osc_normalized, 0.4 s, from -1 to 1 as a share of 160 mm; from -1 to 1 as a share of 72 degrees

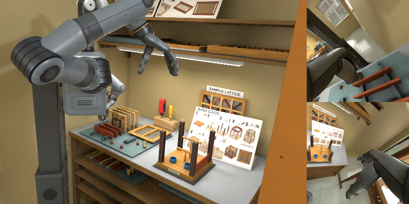R 301 -241 1441, 0 0 -100, 100 0 0, 96, tips 17 -13 122, 29 106 123, 6 107 125, -18 107 121. L 129 525 975, -6 -6 -100, 69 72 -8, 17, tips 17 -30 123, 25 -64 125, 6 -64 125, -13 -40 67. Camera 94 -1092 1588, 22 93 -29, 98 -21 6

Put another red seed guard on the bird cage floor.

[-0.001, 0.002, 0.000, 0.000, 0.000, 0.000, -1.00, 0.000, 0.000, 0.000, 0.000, 0.000, 0.000, 0.000, 0.000, 0.000, 0.000, 0.000, 0.000, -0.123, 0.125, -0.267, 0.008, -0.017, -0.065, 0.63, 0.000, 0.000, 0.000, 0.000, 0.000, 0.000, 0.000, 0.000, 0.000, 0.000, 0.000, 0.000]
